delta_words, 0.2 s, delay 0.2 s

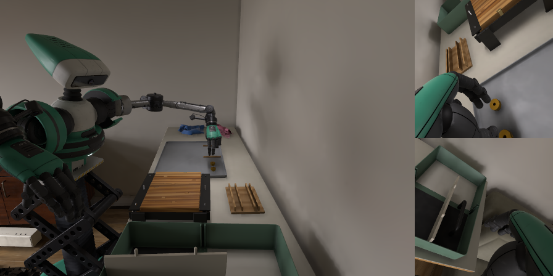R -296 269 420, 0 100 0, 98 1 -19, 96, tips 15 -12 123, 21 106 124, 4 106 125, -13 107 122, -28 104 102. L 19 469 1248, 1 100 0, -12 0 99, 35, tips 15 -22 125, 24 -73 125, 6 -72 125, -10 -40 66, -21 -39 59. Base. Camera 566, 0 30 95, 100 0 0

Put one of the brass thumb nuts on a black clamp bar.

R right 0t500500500i500500500r500500500 L right 2 down 41 away 32 cw 7 open 1t500500500i500501501m500500500r500500500l500500500 B500500500
